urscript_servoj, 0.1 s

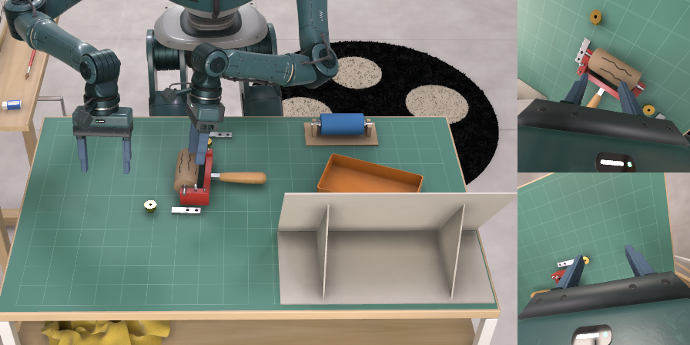R joints 93 40 -84 77 -102 85 -135, 615 -260 150, 32 -4 -95, -15 -99 0, 74. L joints 63 0 -57 84 -138 98 -18, 520 -73 85, 34 -18 -92, -94 -17 -31, 55. Torso joints 344. Base. Camera 1904 -113 1344, -72 9 -69, 11 99 2
servoj([1.6279, 0.6994, -1.4729, 1.3433, -1.7881, 1.4781, -2.3512]) # right
rq_move(83) # right
servoj([1.0993, 0.0055, -1.0002, 1.4708, -2.4103, 1.7042, -0.3182]) # left
rq_move(128) # left
set_torso([0.344])
set_base([0.000, 0.000, 0.0000])

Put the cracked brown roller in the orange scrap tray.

servoj([1.6387, 0.7634, -1.4631, 1.3768, -1.8013, 1.4527, -2.3793]) # right
servoj([1.1834, -0.0602, -1.1132, 1.3882, -2.3880, 1.7039, -0.1789]) # left
